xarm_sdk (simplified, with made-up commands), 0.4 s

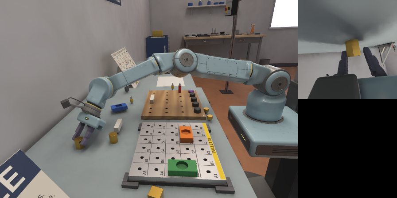R 808 338 15, 36 62 -70, -86 50 -1, 36. Base. Camera 489 820 359, 13 -92 -38, -99 -12 -5
arm.set_servo_cartesian([807.8, 338.2, 14.6, -179.5, 45.9, -119.8])
arm.set_gripper_position(431)
base.move(0.0, 0.0, 0.0)

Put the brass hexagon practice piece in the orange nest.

arm.set_servo_cartesian([805.4, 339.4, 4.2, -179.6, 45.9, -119.8])
base.move(0.0, -0.1, 0.0)
